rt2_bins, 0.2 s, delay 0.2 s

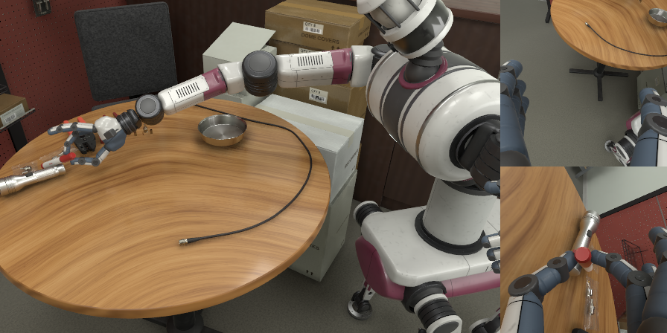R 1059 -247 822, 91 23 -34, 40 -33 86, 11, tips 0 -15 144, 23 77 145, 0 14 146, -23 78 145. L 370 406 1040, 69 -50 -52, -58 -81 2, 126, tips 0 76 145, 23 -74 147, 0 -74 147, -23 -74 147. Camera 829 780 1464, -19 -79 -58, -97 23 1

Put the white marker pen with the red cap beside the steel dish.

0 127 129 125 128 128 128 255 128 128 128 128 128 128 128 128 128 128 128 128 128 128 128 128 128 128 0 128 128 128 128 128 128 128 128 128 128 128 128
